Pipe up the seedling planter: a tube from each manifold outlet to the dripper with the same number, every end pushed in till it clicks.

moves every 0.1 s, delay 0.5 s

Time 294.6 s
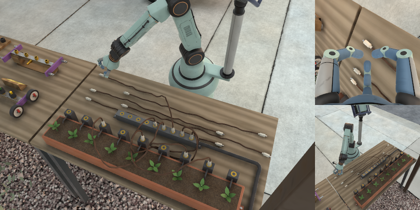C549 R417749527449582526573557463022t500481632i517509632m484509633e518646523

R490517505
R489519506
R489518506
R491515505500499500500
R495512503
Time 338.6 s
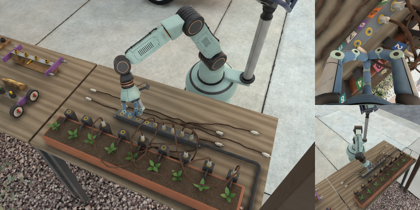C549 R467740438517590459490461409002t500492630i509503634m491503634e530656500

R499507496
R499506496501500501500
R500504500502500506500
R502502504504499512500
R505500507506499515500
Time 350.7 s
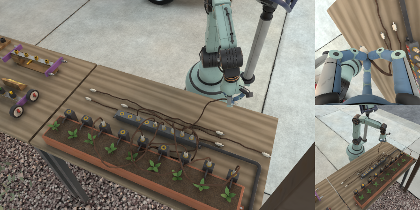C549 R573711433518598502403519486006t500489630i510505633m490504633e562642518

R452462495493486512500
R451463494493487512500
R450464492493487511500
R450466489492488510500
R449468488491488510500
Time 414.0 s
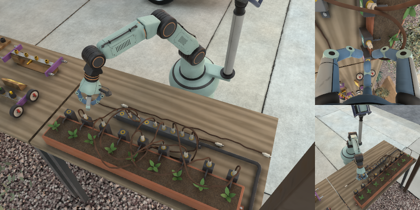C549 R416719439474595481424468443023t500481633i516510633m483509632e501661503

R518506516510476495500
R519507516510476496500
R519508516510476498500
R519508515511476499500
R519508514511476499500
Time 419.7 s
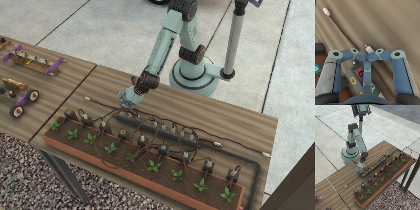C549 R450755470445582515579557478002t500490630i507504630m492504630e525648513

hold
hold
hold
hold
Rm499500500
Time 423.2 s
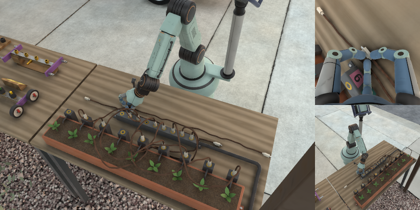C549 R450761470445582516579557477012t500487632i512507632m487507632e523649510

Rt500505500
Rt500501499i498499499m502499499
Rt500502498i495497497m504497497
hold
R499500503m504498498
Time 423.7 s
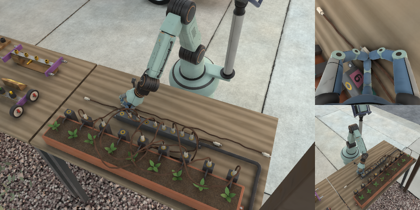C549 R450761470445582516578558477006t500493633i511506633m489506633e522649510

R497500507i498499499m502499500
R496500511t500501500
R495500513
R495501513
Rt500502499i498498499m502499499
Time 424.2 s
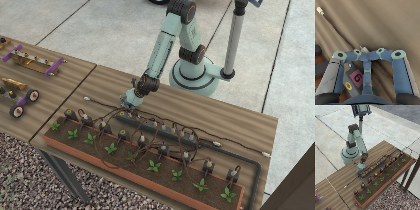C549 R450761470445582516578557477001t500495632i509505632m491505631e523649510

R499501502i497498499m503499499
R500500500i497498498
hold
Rt500503499
hold
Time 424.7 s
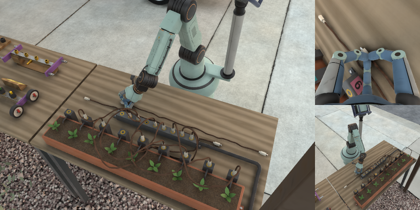C549 R448760476445582516579557477001t500495632i509505632m491504631e523648513

hold
R498501503t500502499i498499499m502499499
R497501505
R498501504
Rt500501499m502500500
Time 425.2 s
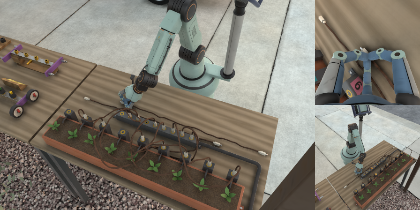C549 R448760476445582516578558477000t500495632i509505632m491504631e523648513

hold
hold
R500502502t500500499i499499499m501501500
R500501502t500494500i503501500m497503501
R499496502t500487501i507504500m493505501
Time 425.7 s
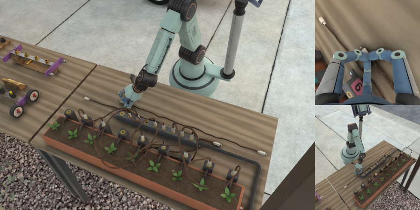C549 R448760478445582516579557477000t500496632i508505632m491504631e523648514

R500490501500501499500t500486501i507504500m492506501
R506485499500504499500t500491500
R511484496500507500500m497501501
R512487495500507501500
R511492496500505500500
R506496498500503500500
R502499499
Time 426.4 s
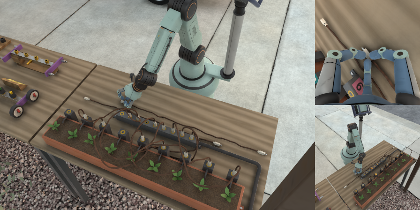C549 R448758478445582516579557476016t500484633i513508632m486508632e524647515

hold
hold
R495507500501501500500
R490514500501502500500
R486519501500502499500
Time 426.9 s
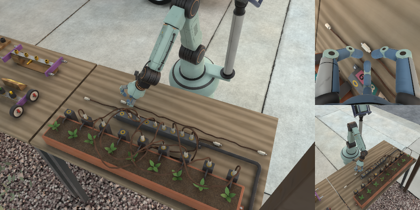C549 R453752476447582522576557469022t500481632i516509632m483509633e527646517

R487519502500502500500
R492516502
R497511500
R500506500
hold
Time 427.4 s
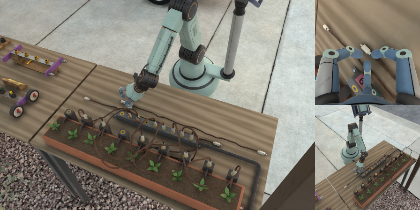C549 R450757476448582524575557467022t500481632i516509632m483509633e525648514

R499503501i501502501m500503501
Rm500504501
Rt500505500i497500501m505501501
R499504501i496499501m504500501
Rt500505500m505500500
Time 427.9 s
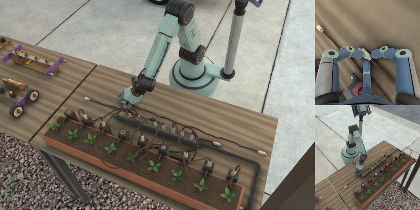C549 R448762477448582524575557466021t500481632i516508632m484507632e520650509

Rt500499500i495499500m505499500
Rt500499500i495498500m501501500
Ri495498500
Rt500502500i498500499m503501499
R499500501t500504498i497500497m506500497
R499496501
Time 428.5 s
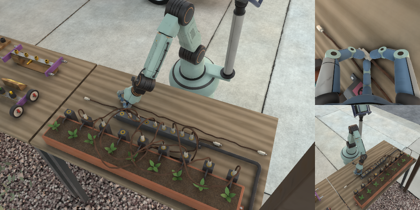C549 R447762477448582524575557466015t500484632i513507633m486506633e520650509

R500491500t500504498i496498497m507498497
R500487500500500500500i495497497m506497497
R500485500i494497496m506496496
R500486500t500503499i493496495m506496495
R500491500t500504499i492496495m508496495
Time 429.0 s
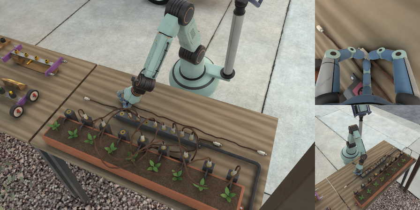C549 R447762477448582524575557466012t500485632i511506632m487506632e520650509

Rt500504498i492496494m508496494
Ri491496494
Rt500504498m509495494
hold
R500498500500501499500
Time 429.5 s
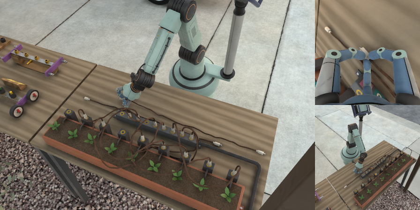C549 R447755477448582524575557466010t500486631i511505632m489506632e523648513

R499492500499508495500
R498485499497515491500
R498482498496519488500
R498481496495521487500
R498483491493522486500
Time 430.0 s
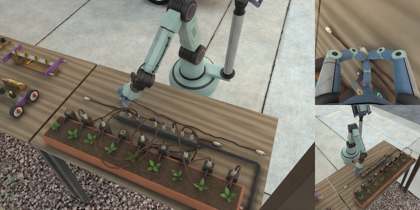C549 R447755477448582524575557466009t500488630i511506633m489506633e523648513

R498485488492522487500
R498487486492521488500t500502500i492496494m508496494
R499488485491521488500
R499489485489522489500t500502500
R498490485488522490500i492497495m507497495
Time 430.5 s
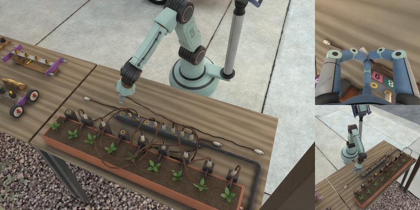C549 R447746476473592529569539439008t500488629i511506633m489506633e520649512

R498491485488521491500
R499492484487521491500
R500492483486521492500t500501501
R500493484486521494500m508497496
R499494484485521496500i492498495
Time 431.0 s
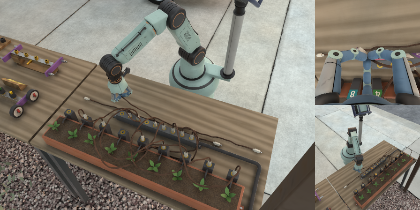C549 R447740468504599515543512411005t500490629i510504632m490504632e511653509

R500496483485520497500i493498496m507498496
R500502483485520498500t500500501i493499496m506498496
R500508484486519499500
R499511488490512499500i492498495m507497496
R499512491495505500500t500501500i491498494m508497495
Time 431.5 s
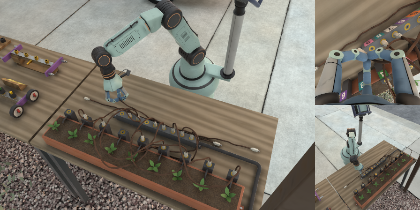C549 R447735457517597484504483401003t500492629i509503632m491504632e508654511

R499508495t500500501i493499496m506498497
hold
hold
Rm506498496
hold
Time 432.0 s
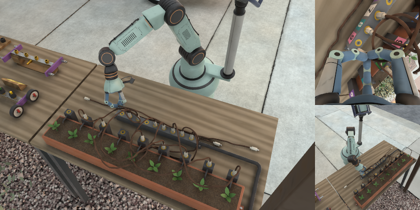C549 R446738449511590458475462411003t500491629i510502633m491504632e511652514

hold
hold
R501503501496500496500t500501500i492499495
R501505501491500493500m507497496
R500505501489500493500
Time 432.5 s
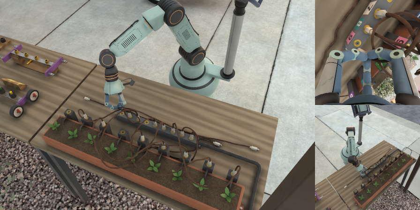C549 R446739448510590457475461412003t500491630i510502633m491504633e510652514

R500505502489500492500
R501505502489500492500
R500505501490500493500
R499506499494501496500
R499507496
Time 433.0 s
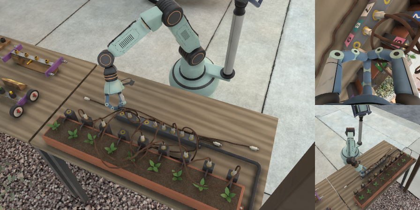C549 R446741448515585450472455415003t500492630i510502633m491504633e509653514

R498507495
R498507496
R500506499504499505500t500501500i491497494m508497494
R502504502508499510500i489496493m508496494
R504503503510500511500t500501500m509494493
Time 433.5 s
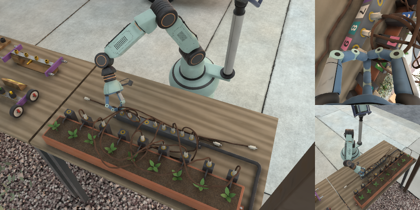C549 R446743448523574437466445423003t500492630i510502633m491504633e503655514

R504503504510500512500m509494493
R504504505511500512500t500501500
R504504506511500512500
R504504505511499512500
R504504505510499511500
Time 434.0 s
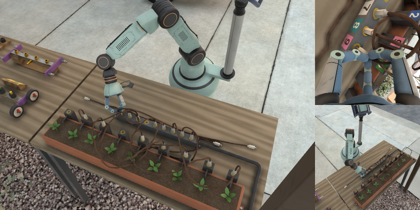C549 R446745447516580443472448419002t500493629i510504634m492506633e505654514

R502504503507500507500
R501505501503500503500
R500505501
hold
hold
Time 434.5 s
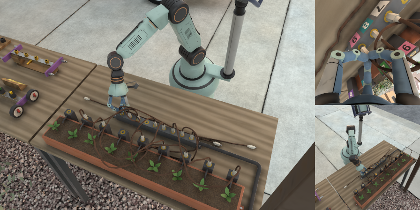C549 R447745449498591459483460410003t500494629i510505633m491505633e515650515

hold
hold
R500506501
R500509502t500504498i485493489m514493490
R500510502t500506496i482491486m517491487
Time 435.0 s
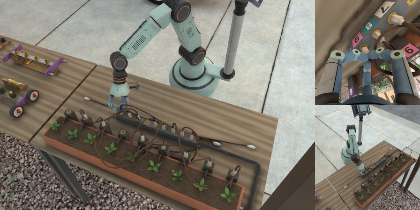C549 R447745450494593463484462409003t500493629i510504633m490505633e517649515

R501512501
R500513501
R500515501
R500517501
R500514500
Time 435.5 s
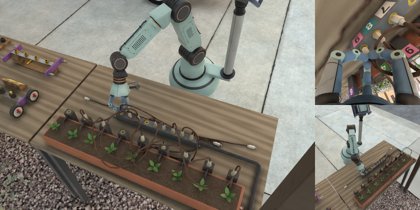C549 R447745450494592462484462409003t500494629i510505633m490505633e517649515

hold
hold
hold
R499506500t500504498i484491488m516492488
R499499500t500497501i492496494m507497494
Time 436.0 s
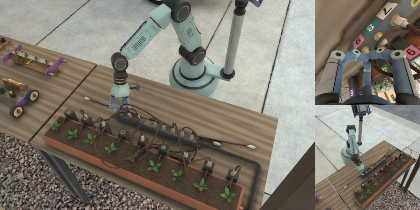C549 R448747451493592462485461409003t500494628i510505633m490505633e517649515

R500496500t500490503i503503498m497503498
R500494500t500488504i506505500m493505500
R500493502t500490503i507507500m493507500
R500495503i507506501m494504501
R500497505i506504501m498502501
R501497506i504503501
Ri501501500
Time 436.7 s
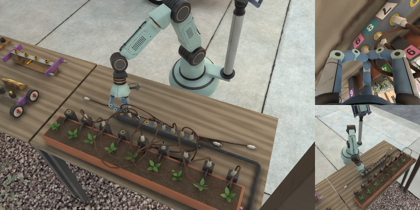C549 R448746450494593463484463409005t500491629i510504632m490504632e517649515

Ri498499500m501499500
Ri498498500
R500500500i498498500
hold
R500498501
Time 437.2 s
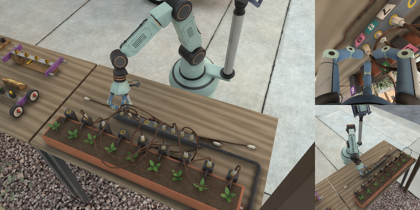C549 R448743453494593463484463409025t500481632i519511633m483510633e519648517

R500492504
R501484508500501500500
R504474511502503500500
R510468512504506499500
R527470504506510499500
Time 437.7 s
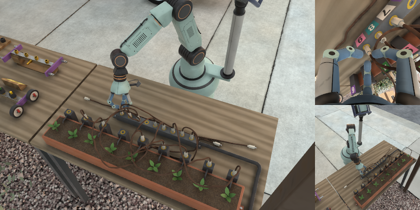C549 R448743453494593463484463409022t500481632i517510633m484509633e519648517

R543475495508514498500
R553482487509517497500
R556488483510518496500
R556491481510518495500
R557492479510519494500
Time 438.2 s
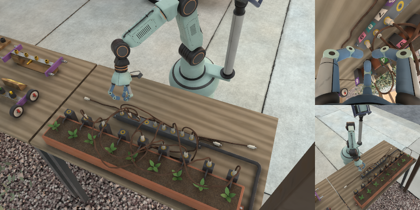C549 R452731457492594467478466409022t500481632i517510633m484509633e525645521

R558493479509519494500
R557494479508519493500
R558495479508519492500
R558497479508519491500
R559499479507519491500
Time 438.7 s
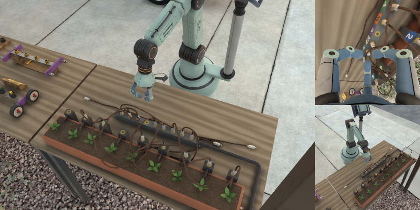C549 R481722449491599487447484417022t500481632i517510633m484509633e535642527

R558502479506519490500
R558505480505519489500
R558508480505519489500
R558511480504519489500
R557513480503519489500
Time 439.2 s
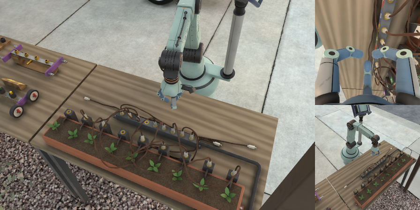C549 R513719437503600503420504440022t500481632i517510633m484509633e532644520

R557513480502519488500
R556512481501518488500
R558513481501519488500
R558515481500520488500
R554518482499519488500
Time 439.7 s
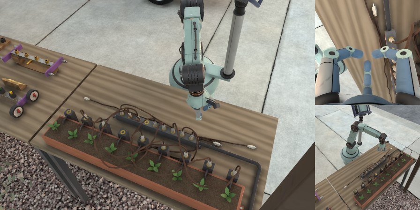C549 R545723425523597507407524473022t500481632i517510633m484509633e534649508

R550522484499518489500
R539528487498516490500
R527531491498513491500
R516531494498511493500
R508529496498508496500
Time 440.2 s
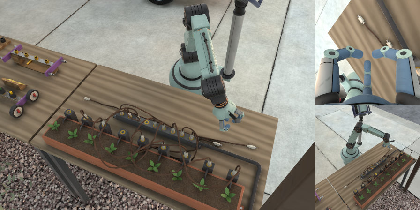C549 R575730414542591497410543507022t500481632i517510633m484509633e538652500

R504522498499504498500
R502515499499502498500
hold
R500503500
hold
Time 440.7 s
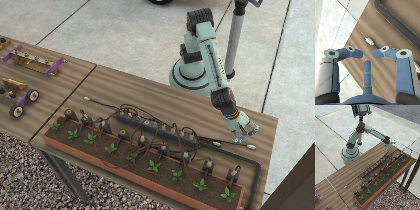C549 R592744408553583483421556527022t500481632i517510633m484509633e541655495

R500500500
R500501500
R504505498500499500500
R507511496500497500500
R510517495500494500500
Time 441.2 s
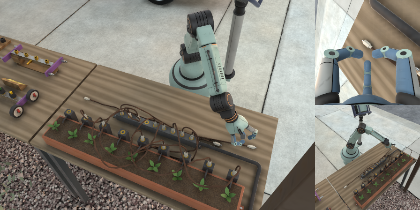C549 R593750407554582480423557528022t500481632i517510633m484509633e542656493

R512519494500493500500
R512518495500495500500
R510515497500497500500
R506513499
R502509499
R500505500
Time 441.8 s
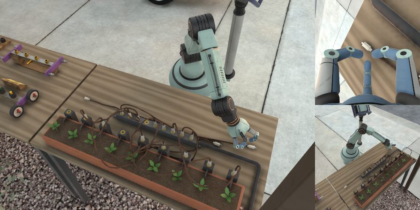C549 R595754406555582483422557524022t500481632i517510633m484509633e543659489

Rm500501500
Ri500502501
Ri500503501m499503500
Rt500505501i496500501m504500501
Rm504499501
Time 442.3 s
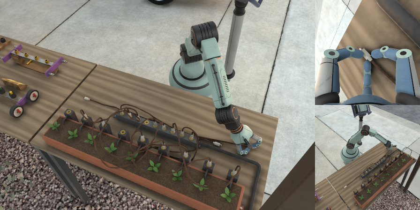C549 R599762404555582486420557520021t500481632i516508632m484508633e545663483

R501504500t500505500i496499501
Rt500499500i495498500m505498500
Ri495498500m501500500
Rt500499500i495498500
Rt500503499i497500498m504500498
R501500500t500505498i497500497m506499497
R501496500
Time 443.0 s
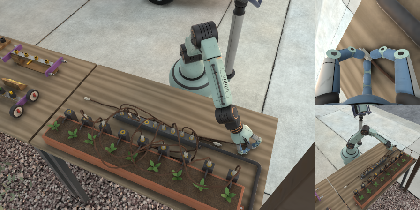C549 R599762404555582486420557520016t500484633i514507633m486507633e545663483

R501491499i497499497m505498496
R500487500t500502499i494497496m506497496
R500485500t500502499i493497496m506496496
R500485500t500503499m507496496
R500491500t500502500i494497496m506497496
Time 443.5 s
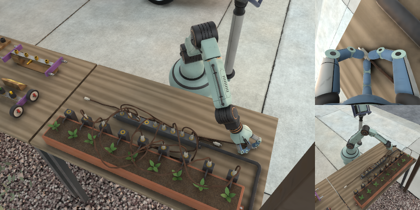C549 R599762404555582486420557520012t500484632i511505632m487506633e545663483

hold
hold
hold
Rt500503499i494498497m506498497
hold
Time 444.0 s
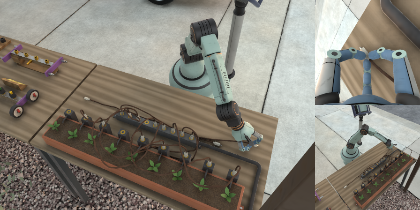C549 R600755404556582486421557520010t500487631i511505632m488506632e545661486

hold
R500503500i494497496
R500507500t500502499m506497496
R500511500
R500513500
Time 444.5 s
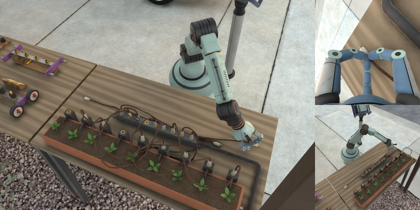C549 R600755404556582486421557520007t500488631i510505632m490505632e545661486

R499513500
R499510500
R500506500
Rt500502500i493497495m507497495
Ri492496495m508496495
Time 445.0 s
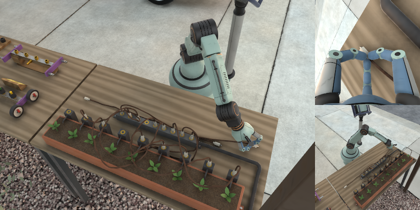C549 R600757404556582486421557520006t500489631i510505632m490505632e545662485

Rt500502500i491496494m508496494
Rm509496494
Rt500501500i493497494m507497494
Rt500497502i499500497m501500497
Rt500493503i505504499m495503499
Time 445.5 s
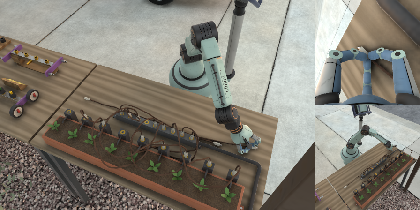C549 R600762404556582486421557520006t500490629i510505633m490505633e545663483

Rt500491503i507505500m494504500
Rt500492503i507505501m493505501
Rt500496501i505503501m496503501
Rt500499500i504502501
Ri503502501
hold
Ri502502501
R497497500
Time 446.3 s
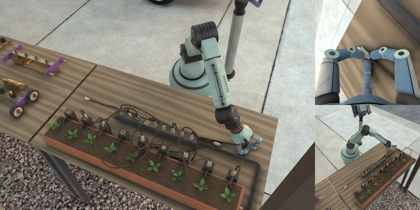C549 R600762404556582486421557520019t500482632i514508632m485508632e545663483

R494492501m500501501
R492487502i499500500
R491486502
R491486502i498499500m500499500
R491486502
R493490501
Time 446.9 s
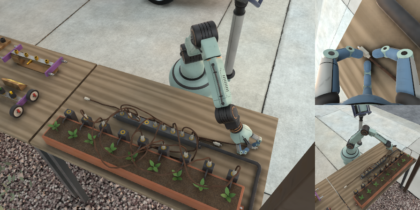C549 R599761404555582486421557520024t500480632i518510633m483510632e545663484

R497495500
hold
hold
R501501500
R504505499500499500500
